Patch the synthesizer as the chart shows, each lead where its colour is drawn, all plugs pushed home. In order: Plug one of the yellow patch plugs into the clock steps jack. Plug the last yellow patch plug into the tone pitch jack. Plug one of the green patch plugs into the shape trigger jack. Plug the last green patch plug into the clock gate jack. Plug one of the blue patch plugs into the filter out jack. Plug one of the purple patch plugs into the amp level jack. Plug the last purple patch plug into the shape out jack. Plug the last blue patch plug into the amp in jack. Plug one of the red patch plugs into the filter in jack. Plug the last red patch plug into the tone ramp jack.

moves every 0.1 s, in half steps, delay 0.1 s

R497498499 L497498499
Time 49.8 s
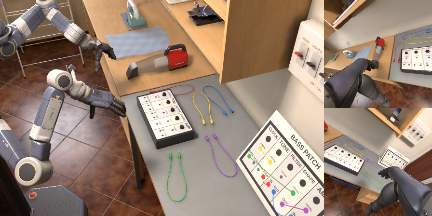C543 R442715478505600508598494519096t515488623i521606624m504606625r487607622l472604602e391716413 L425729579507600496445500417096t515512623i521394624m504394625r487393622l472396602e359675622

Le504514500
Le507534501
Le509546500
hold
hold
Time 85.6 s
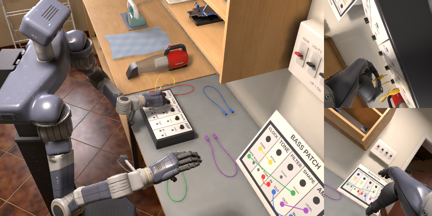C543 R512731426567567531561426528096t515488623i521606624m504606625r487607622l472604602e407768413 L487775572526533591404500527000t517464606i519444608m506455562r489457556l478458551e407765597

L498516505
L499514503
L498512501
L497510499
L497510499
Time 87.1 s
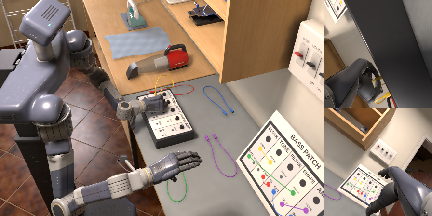C543 R512731426567567531561426528096t515488623i521606624m504606625r487607622l472604602e407768413 L487781572526528592404500527000t517464606i519444608m506455562r489457556l478458551e408764598

L494518501
L494520501
L495522503
L495516503
Lt506480486i505521484
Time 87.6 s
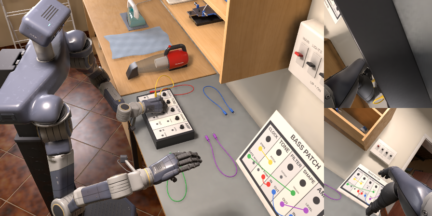C543 R512731426567567531561426528096t515488623i521606624m504606625r487607622l472604602e407768413 L487784572526528592404501527000t515463605i518443608m506455562r489457556l478458551e408764598

L496510502
L498504501
hold
L498504501
hold
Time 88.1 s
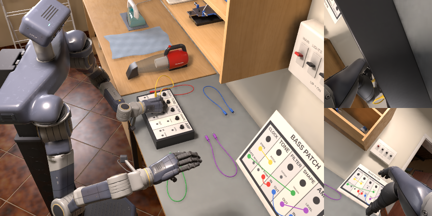C543 R512731426567567531561426528096t515488623i521606624m504606625r487607622l472604602e407768413 L487784572526528592404500527000t515463605i518443608m506455562r489457556l478458551e408764598

hold
L498500501
L500496500
L500496500
L500496500
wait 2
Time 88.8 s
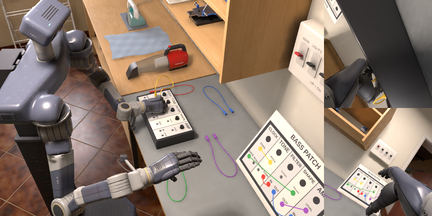C543 R512731427567567531561426528096t515488623i521606624m504606625r487607622l472604602e407768413 L487783572526528592404499527000t516464605i519444608m506455562r489457556l478458551e408764598

hold
Lt503483490i504516489
Lt501494497i501506497
Lt500501500i500499500
Lt500502500i500498500
Lt500503500i500496500
Lt500505501i500496500
Lt500506501i499494500m500501505r500502504l500501504
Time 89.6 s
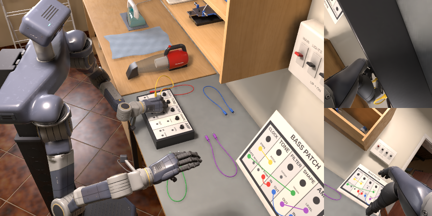C543 R512731426567567531561426528096t515488623i521606624m504606625r487607622l472604602e407768413 L487783572526528592404500527004t517467606i518441608m506455563r489457556l478458551e408764598

Lt500504500m500502507r500501504l500501503
Lt501500500m500501508r501502507l501502506
Lm500500506l501500503
Lm500500505r500500504l500500503
Li500501500m500500502r500500502l500500502
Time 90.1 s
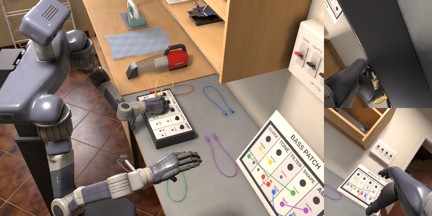C543 R512731426567567531561426528096t515488623i521606624m504606625r487607622l472604602e407768413 L487783572526528592404500527009t517470607i518436608m506456571r490460563l478460557e408764598

Lm500500502r500500502
hold
Lr500500502l501500501
hold
Ri499500500m500493500r500499500
Ri497500500m500467494r500480501l501492504 Ll500501501
Ri495500500m501444473r501448487l503463506
Ri495500500m502448456r502436457l507439486
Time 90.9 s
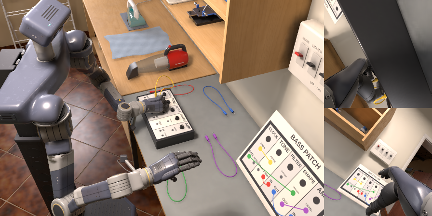C543 R512731426567567531561426528096t515488623i520606624m504596625r487603622l472603603e407768413 L487783572526528592404500527008t518470607i518436608m506457574r490459566l479461559e408764598

Rm502470460r502456447l507444457
Rm501491477r502484459l505472452
Rm501498492r501498485l501496470
Rm500499494r500500498l500500493
Rr500500498l500500498
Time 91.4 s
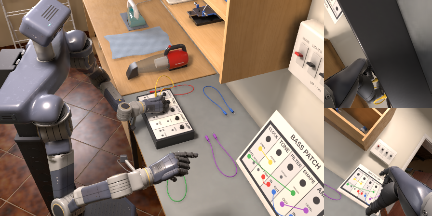C543 R512731426567567531561426528072t515488623i515605624m506544579r490540569l479539562e407768413 L487783572526528592404500527008t518470607i518436608m506457574r490459566l479461560e408764598

Rm500500497r500500498l500500498
Rl500500498
Rr500500498l500500499
R496502511t500507502i500487502 L498490501
R496510531501500502500t500512501i500483498 L496468497
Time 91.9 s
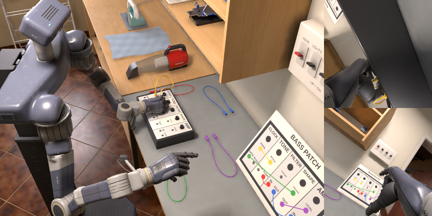C543 R512731426567567531561426528072t515488623i515605624m506543574r490540567l479539560e407768413 L487783572526528592404500527008t518470607i518436608m506457574r490459566l479461560e408764598

R494520555503500510500t500511501i500484497 L496446496e499508489
R493528575505498520500t500510499i500488487 L496428493499500498500
R493534589509498527500t500509495i501488485 L496420493489500496500
R493538597510500533500t500511488i501489487 L496422493471504492500
R493540602511502535500t500512484i501490494 L499432498456506488500
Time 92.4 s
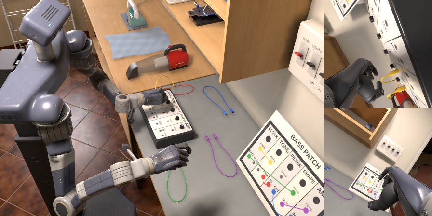C543 R510738442558574535570433525043t515503624i515581614m506544574r490540566l479539560e407771419 L487768571526531591404502527008t518470607i518436608m506457574r490459566l479461560e409766595

R492542605511502535500t501510486i501491498e530498505 L504442504451508487500
R492544605511502535500t501512492i501489500e533496504 L510450506451510487500
R494546604511504535500t501510497i501495500 L515452508453512488500e470504493
R495550601511506535500t501512499i500495500 L518454509453516488500e469502496
R493554597511506535500i500498500 L519458511453518486500
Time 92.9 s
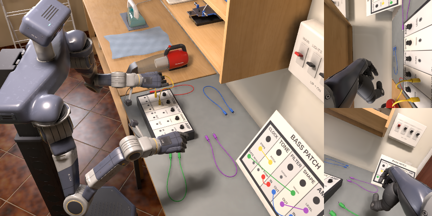C543 R508751471532585541589458518018t517521607i517566608m506543574r490540566l479539560e415771421 L490754570538563567408525529008t518470607i518436608m506457574r490459566l479461560e403767593

R494564590510508533500t500504500i500499500 L520460513455520487500
R496576581509510531500t500499499i501494498m500500499r500501499l500500499 L521460514455522487500
R496586563509510531500t500497500i500499500m499500500r500501500l501500500 L520462513455524487500
R496592538508510530500t500500499i500497499m499500500 L521464512458526488500
R497590517505508524500t501509497i501493497m500500498r500500498l500501498e483510515 L523464511460528487500
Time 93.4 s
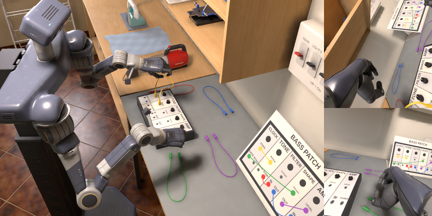C543 R506770494507588548599487508010t517527606i518561607m506543574r490540566l479539559e422772428 L497743572556578528418548530008t518470607i518436608m506457574r490459566l479461560e394764598

R498580505503506514500t500503500i500501500m501500500r500499500l500500501e479508511 L523464511460530487500
R500566500502504508500l500500501 L524464513461530488500
R499552498m500500502r500500501l500500501 L525464514462532488500e496468531
R499534498t500499501 L530462514469528487500e517480525
L533454512479520490500e538480526
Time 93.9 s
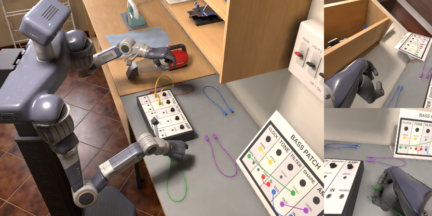C543 R505791497498587550600501503007t517531606i518563607m507543574r490540566l479539560e416774432 L504733575566573483433568530008t518470607i518436608m506457574r490459566l479461560e389753608

L533454508488512495500e545476527
L528462502e537476524
R496500497 L518474500e525482519
L506486499
hold
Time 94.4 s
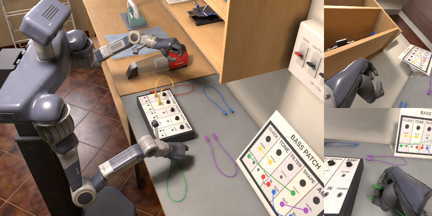C543 R505793497498587550600501503007t517531606i518563607m506543574r490540566l478539559e415775433 L512723577567567469439574529008t518470607i518436608m506457574r490459566l479461560e398747615

hold
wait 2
L496498497
L496498496
R498498496
hold
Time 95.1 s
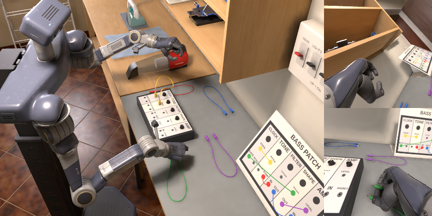C543 R505793497498587550600501503007t517531606i518563607m506543574r490540566l478539559e415775433 L512723577567567469439574529008t518470607i518436608m506457574r490459566l479461560e398747615

hold
hold
R508510498499500498500
R517522498497502499500
R520526499497504499500
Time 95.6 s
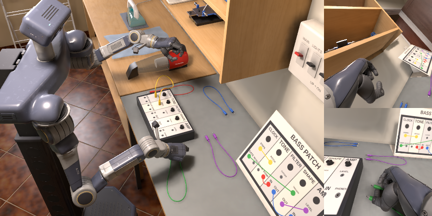C543 R507794496498587549600500503007t517531606i518563607m506543574r490540566l478539559e416775433 L512723577567567469439574529008t518470607i518436608m506457574r490459566l479461560e398747615

R515528499497504499500
R508526498
R502520499
R505512497
R513506498
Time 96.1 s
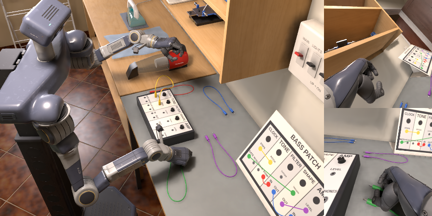C543 R510801496499588548600500501007t518531606i518563607m506543574r490540566l478539559e417774433 L512723577567567469439574529008t518470607i518436608m506457574r490459566l479461560e398747615

R515504499
R515500499 L499500498
R509498500
R502498499
hold
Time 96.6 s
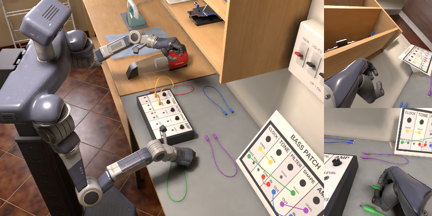C543 R514802497499588548600500501007t517531606i518563607m506543574r490540566l478539559e421773432 L513723577567567469439574529008t518470607i518436608m506457574r490459566l479461560e398747615

hold
hold
hold
R498502496
R496504497
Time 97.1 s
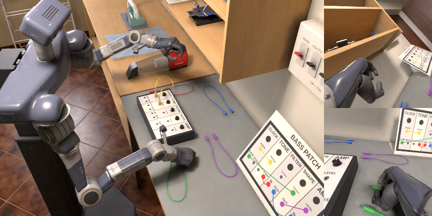C543 R514801497500588548600500501007t517531606i518563607m506543574r490540566l478539559e421773432 L512723577567567469439574529008t518470607i518436608m506457574r490459566l479461560e398747615

R497506499
R499506498
R499506498
R497506499
R497510499
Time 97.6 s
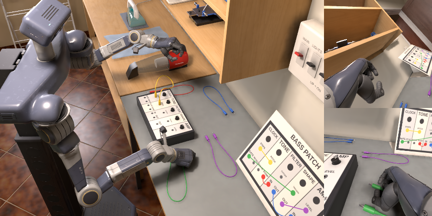C543 R514803496500588548600500501007t518531606i518563607m506543574r490540566l478539559e421773432 L512723577567567469439574529008t518470607i518436608m506457574r490459566l479461560e398747615

R499500498i500501501
Rt499499501
Rt499499501
R497500499
Ri499501500
hold
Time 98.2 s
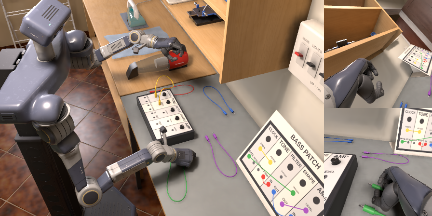C543 R514803496500588548600500501008t518530606i518564608m506543574r490540566l478539559e421773432 L512723577567567469439574529008t518470607i518436608m506457574r490459566l479461560e398747615

Rt500501501i500498500
Rt500504500i501495500
hold
Rt500504500i501495500
Ri500495500
Rt499499500i500495500
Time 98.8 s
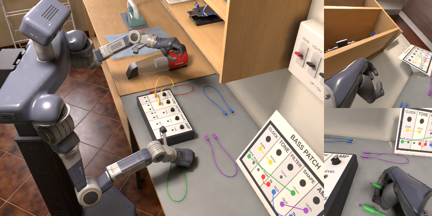C543 R514803496499588548600500501002t518534606i519559608m506543574r490540566l478539559e421773432 L512723577567567469439574529008t518470607i518436608m506457574r490459566l479461560e398747615

Rt500504497i501494497m500500499
Rt501514492i503486491m500500497r500500497l501500498
Rt503523486i505480485
Rt503520489i504482488m500500497r500500497l501500497
Rt502516492i503485491m500500497r500500497
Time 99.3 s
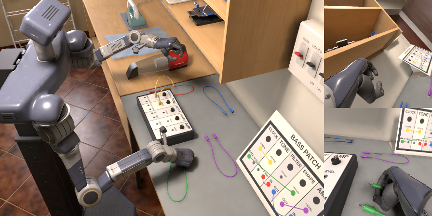C543 R514803496499588548600500501000t517535605i519556607m506543572r490540563l479539558e421773432 L512723577567567469439574529008t518470607i518436608m506457574r490459566l479461560e398747615

Rt501511495i502489494m500500497r500500497l501500498
Rm500500497r500500497l500500498
Rt502515492i503486491m500500497r500500497l500500498
Rt503517490i502484489m500500497l500500498
Rt503519488i503482487m500500497r500501497l500501498
